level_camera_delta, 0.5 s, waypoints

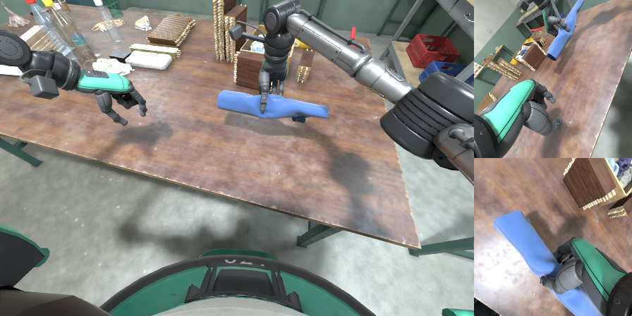R 80 373 437, -5 82 -57, 7 57 82, 28, tips 20 18 125, 19 63 127, 4 58 127, -13 55 122, -28 52 109. L -277 333 352, 0 100 -1, -76 0 -65, 20, tips 15 -22 124, 16 -72 125, 6 -43 74, -10 -41 66, -21 -39 60. Base. Head 4 52. Camera 526, 0 83 55, 100 0 0

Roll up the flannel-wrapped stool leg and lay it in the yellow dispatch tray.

R501499500500500500485t498535490i501478492m500488494r501495498l501500499 L501499499500500500499t500500500i500500500m500500500r500500500l501500499 B500506505
